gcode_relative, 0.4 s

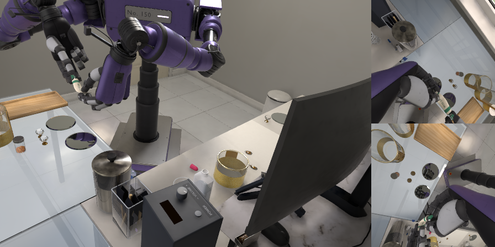R 731 -225 314, 68 59 -43, -50 -4 -86, 28, tips 27 55 218, 42 109 219, 11 109 219, -17 71 116, -37 68 104. L 817 -141 281, -51 -69 -51, -54 -20 82, 0, tips 26 -69 217, 42 -94 219, 11 -94 219, -18 -75 98, -39 -73 89. Camera 1797 235 806, -85 3 -53, -4 99 11

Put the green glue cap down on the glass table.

T1 G91 G1 X0.6 Y-3.3 Z0.8 A24.0 B27.5 C-11.9 S28.3
